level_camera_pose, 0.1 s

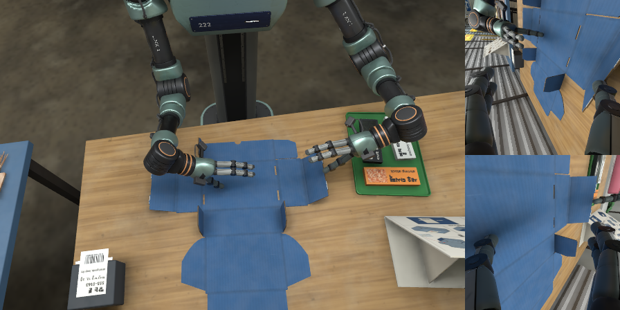R -41 849 340, 76 64 0, 64 -76 2, 126, tips 0 -73 146, 12 74 147, -12 74 147. L 199 774 351, -86 46 -22, 44 89 10, 126, tips 0 80 143, 12 -74 147, -12 -74 147. Base. Camera 922, -5 90 44, 100 5 0
R490712335576564500564424502126t500500500i500500500m500500500 L550693338414546478544589510126t500500500i500500500m500500500 B500500500

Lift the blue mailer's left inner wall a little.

R489717335579562501562421501126t500471482 L548694337413544478543590511126t500490504
